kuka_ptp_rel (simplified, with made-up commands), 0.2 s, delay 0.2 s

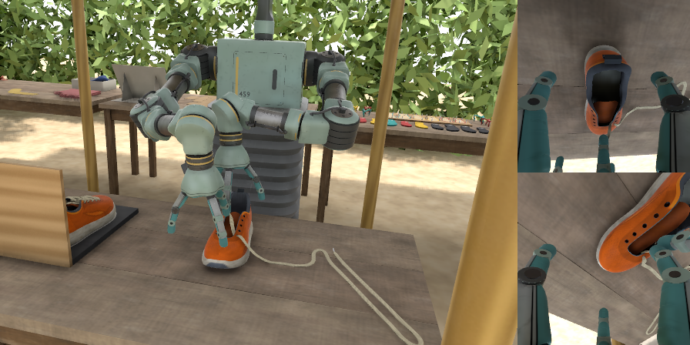R joints 69 8 -62 61 108 -123 -10, 587 -44 103, -7 9 -99, -16 98 10, 142, tips 0 -82 146, 69 40 147, -71 41 147. L joints 72 9 -85 107 114 -128 81, 415 -15 104, 9 8 -99, -50 87 3, 142, tips 0 82 147, 71 -41 147, -69 -40 147. Torso joints 392. Base. Camera 1448 172 535, -94 -11 -32, -13 99 5

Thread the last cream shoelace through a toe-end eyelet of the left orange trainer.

R: PTP_REL {A1 0.04, A2 0.29, A3 -0.01, A4 0.31, A5 0.24, A6 -0.15, A7 0.12}
L: PTP_REL {A1 0.19, A2 -0.09, A3 -0.04, A4 0.02, A5 0.19, A6 0.01, A7 0.14}
